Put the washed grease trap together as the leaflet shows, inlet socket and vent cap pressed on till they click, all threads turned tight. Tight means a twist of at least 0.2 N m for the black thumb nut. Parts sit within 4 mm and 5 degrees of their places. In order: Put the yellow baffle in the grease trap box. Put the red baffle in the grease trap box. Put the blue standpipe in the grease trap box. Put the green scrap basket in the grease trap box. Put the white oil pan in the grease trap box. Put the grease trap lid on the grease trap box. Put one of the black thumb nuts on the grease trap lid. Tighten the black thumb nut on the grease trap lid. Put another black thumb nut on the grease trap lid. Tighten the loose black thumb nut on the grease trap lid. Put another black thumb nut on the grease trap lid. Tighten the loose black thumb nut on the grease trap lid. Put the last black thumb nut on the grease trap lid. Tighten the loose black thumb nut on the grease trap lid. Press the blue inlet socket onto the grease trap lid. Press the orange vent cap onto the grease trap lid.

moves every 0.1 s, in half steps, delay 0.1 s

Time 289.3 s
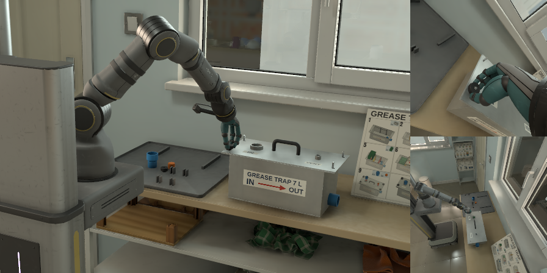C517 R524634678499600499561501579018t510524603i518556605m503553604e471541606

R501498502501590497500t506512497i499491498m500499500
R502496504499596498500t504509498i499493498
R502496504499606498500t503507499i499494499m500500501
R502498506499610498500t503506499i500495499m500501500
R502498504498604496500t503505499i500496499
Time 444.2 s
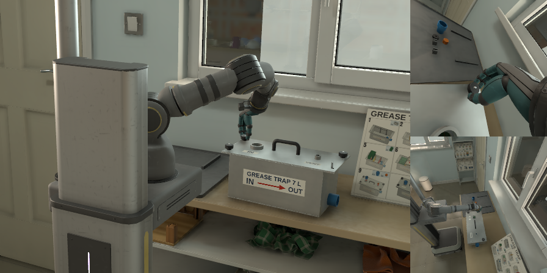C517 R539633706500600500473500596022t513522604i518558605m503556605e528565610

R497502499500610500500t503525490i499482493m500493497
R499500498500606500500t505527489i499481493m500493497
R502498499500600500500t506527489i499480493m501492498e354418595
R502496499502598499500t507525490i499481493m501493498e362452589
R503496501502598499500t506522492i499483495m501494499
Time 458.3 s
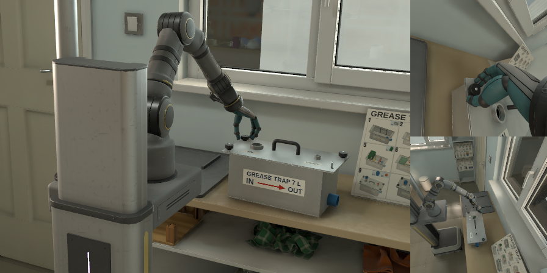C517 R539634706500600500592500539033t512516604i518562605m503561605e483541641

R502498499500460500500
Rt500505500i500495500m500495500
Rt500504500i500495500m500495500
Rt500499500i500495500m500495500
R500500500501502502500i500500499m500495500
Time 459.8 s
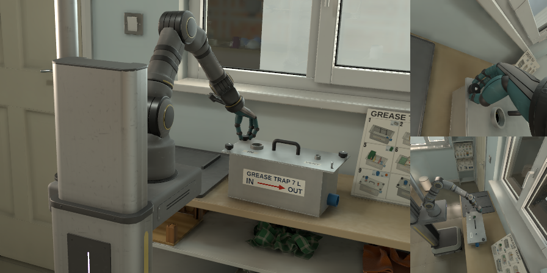C517 R538634706499600500592501540018t509522604i520553605m503553605e484540639

R501498497499548498500t510535483i497477489m501486493
R500498500499548498500m501488494
R499498498499546498500
R499498498500546500500t513535483m502489495
R499498498500540500500
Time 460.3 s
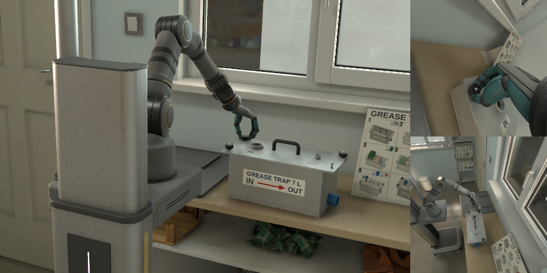C517 R539634706500600500600500505016t505523603i517553605m502551605e481543644

R500498500
R500498500500512500500t516534483m500488494
hold
hold
Rt515529488i500481492m501490496
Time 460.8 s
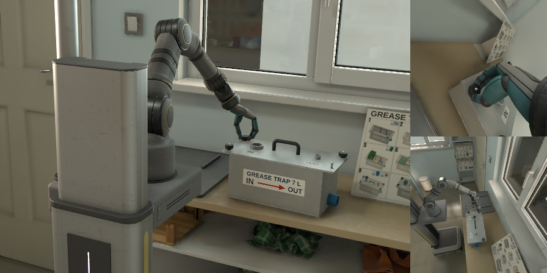C517 R539634706500600500600500491016t505523603i517553605m502552605e480546647

Rt506512498i500492498m501496499
Rt500499500i499501500m500501500
Rt499499500i498502500m500501500
R500500500t500498500i499502500m500502500
R499500498500496500500t501498500i499502500m500502500
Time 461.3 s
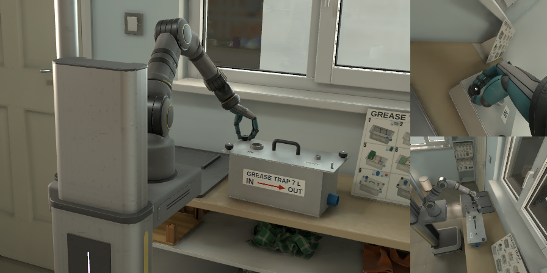C517 R539634706500600500600500491020t504521603i518555605m503554605e480546647

R501500497500472500500t502495500i499505500m500506500
R502500499500446500500t505495501i499508500m501508500
R502498499500430500500t506497501i500506500m501506500
R500498500500424500500t506499501i500502500
R499498498501422502500
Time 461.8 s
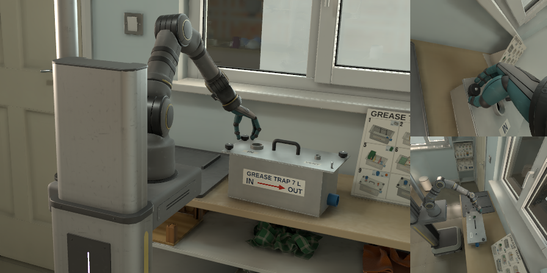C517 R539634706500600500597500522033t509516604i517563605m503562605e481543643

R501500497501426502500t503504500i500497500m500497500
R502500499500450500500t501506500i500495500m500495500
R502500499500476500500t501505500i500495500m500495500
Rt500504500i500495500m500495500
Rt500499500i500495500m500495500
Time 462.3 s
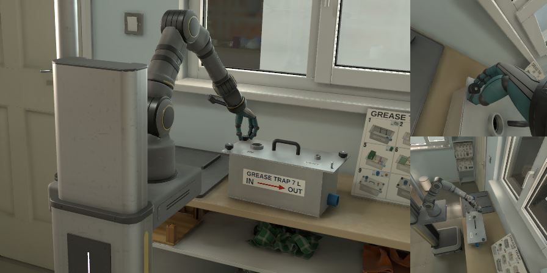C517 R538634706500600500581500559025t512520605i517558605m504557605e485539637

Ri500499500m500495500
Rm500495500
Rt501508499i500494499m500498499
Rt502522494i500485496m500494497
Rt503529490i499481493m500491495
R500498500500504500500t503527490
R500498500500516500500t504528489i499480492m501490496
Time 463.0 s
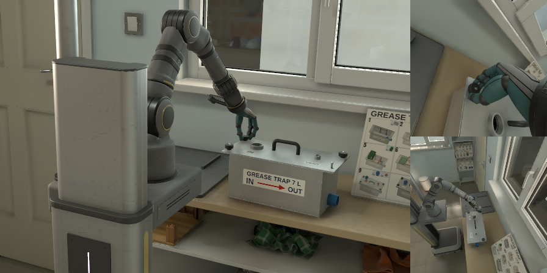C517 R539634706500600500581500559019t511522604i518555606m503552605e486539636

R500498500500532500500t505529488i500479491
R502498499500542500500t506532486i499477490m501489495e484510518
R501498502500546500500t508535483i496475488m500487494
R501498502500546500500t509536482
R500498500500548500500
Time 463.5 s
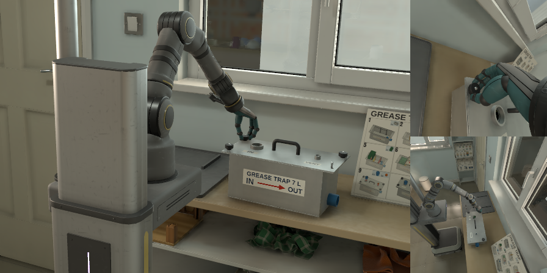C517 R538634706500600500593500536016t507523604i520553605m503552605e483540639

R502498499500548500500t514536482
R502498499500548500500
R502498499500546500500
R501498497500544500500t517535482i496476488m502487494
R500498500500530500500
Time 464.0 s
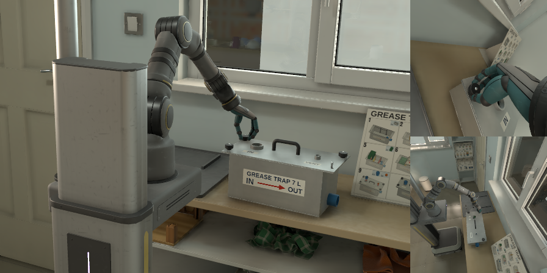C517 R539634706500600500600500501015t505524603i521552605m502551604e481544645

R501498502500516500500
Rt519536482m502489495
hold
hold
Rt512520494i499487495m500494498
Rt499500500i500499500m499500500
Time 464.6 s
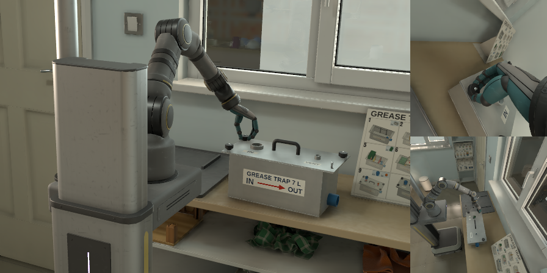C517 R539634706500600500600500491015t504524603i518553605m504551605e480546647

Rt500499500i500501500m499501500
Rt501499500i499502500m499501500
Rt502498500i499502500m500502500
R500500500498496501500t501498500i500502500
R502500499498472501500t505493500i500508499m500509499
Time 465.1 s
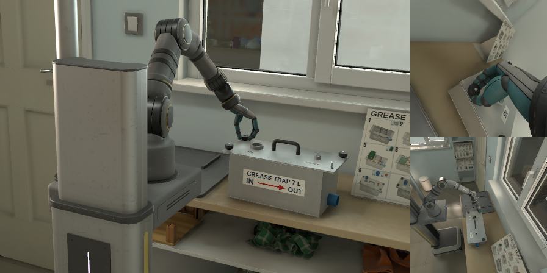C517 R539634706500600500600500491021t503521603i518556605m503554605e480546647

R502500499500448500500t507494500i500509499m500510499
R501500497500430500500t507497501i500505500m500507500
R501500497500424500500i500500501m500502501
R501500497500422500500t503501501
R502498499501426502500t502504500m500498500
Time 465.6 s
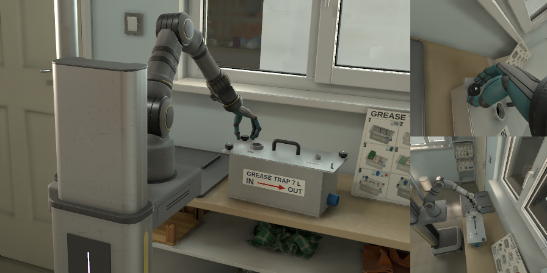C517 R539634706500600499594500534034t511516604i518563605m503563605e481541642

R502498499501450502500t501506500i500494500m500495500
Ri500494500m500494500
R500500500500494500500t500504500i500493500m500495500
Rt500499500i500494500m500494500
Ri500498500m500494500
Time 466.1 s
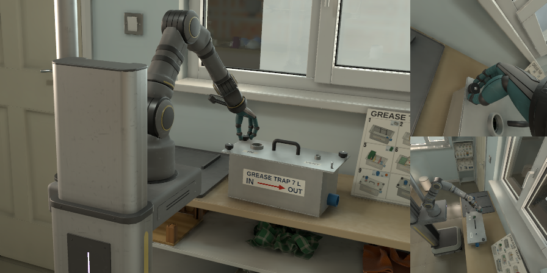C517 R539634706500600499581500559024t512520605i518556606m503556605e486539636

Rm500494500
Rm500494500
Rt501515497i499488497m501496498
Rt503528490i499479492m501492495
R500500500500504500500t505537483i498473488m501488493
R500498500500516500500t505533485i498476488m501489494
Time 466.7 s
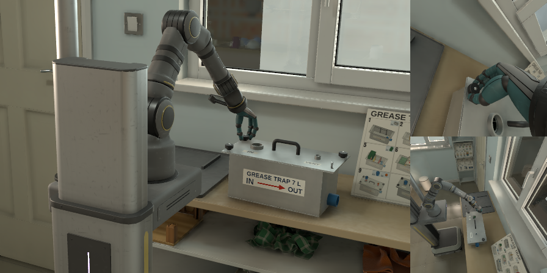C517 R539634706500600499581500559019t512521604i519554606m503551605e486539636

R500498500500532500500t504525491i497480492m500492496
R500498500500542500500
R500498500500546500500t507529489i498479491m500491496
R500498500500546500500t509532486i496477489m501490495
R500498500500546500500t511535483i495476488m501488494
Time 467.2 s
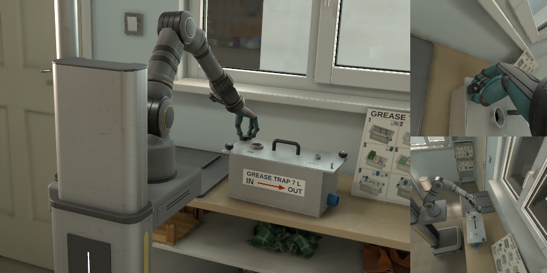C517 R539634706500600500592500539017t508522604i522552605m503551605e482540640

R500498500500546500500
R500498500500548500500t515534483i498475487e497516523
R499498503500548500500i499474487m501492496
R499498503500544500500
R499498503500530500500t518534483
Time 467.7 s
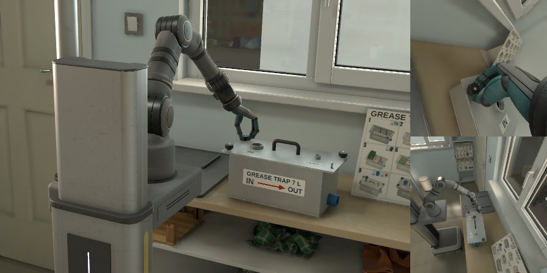C517 R539634706500600500600500505014t504524603i518552605m503548604e481544645

R499498503500516500500
hold
Rt521533483
hold
Rt519534482i498470485m501494499
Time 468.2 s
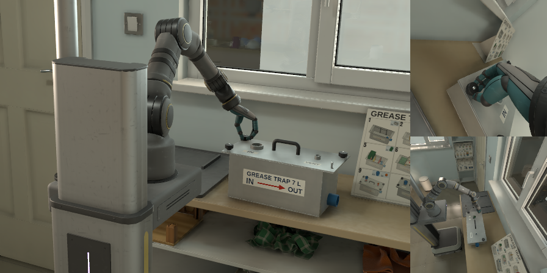C517 R539634704500600499600500491008t505527602i518552605m503545602e480546647

Rt519534482m500496500
Rt514527489i499477490m500497500
Rt506509498i499492497m500500499
Rt500499500i500501500m500502499
Rt501499500i501501500m500502499
Rt501498499i500501499m500502499
Rt502498499i500502499m500502499
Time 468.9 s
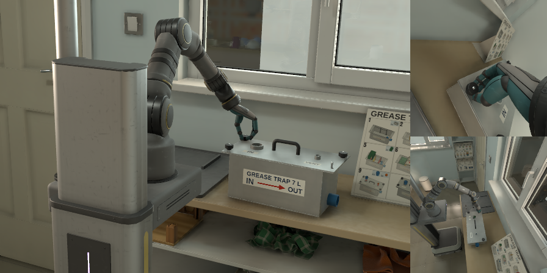C517 R539634705500600499600500490012t503525603i518554606m503545603e480546647

Rt504495500i500505499m500508500
Rt508490502i500510500m500515502
Rt510490502i500508500m500517502
Rt509493502i500504500m501512502
R500496500t503499501m501503501
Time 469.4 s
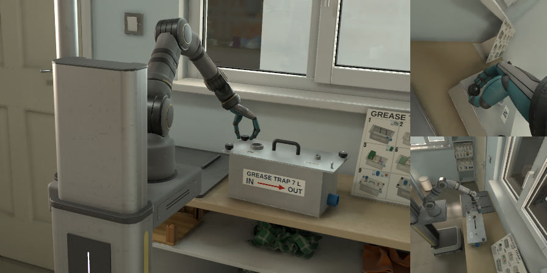C517 R539634706500600500600500491033t510516603i518563605m503560604e480546647

R500480500t500502501i500499500
R500460500
R502444499t499502500
R502440499
R502456499
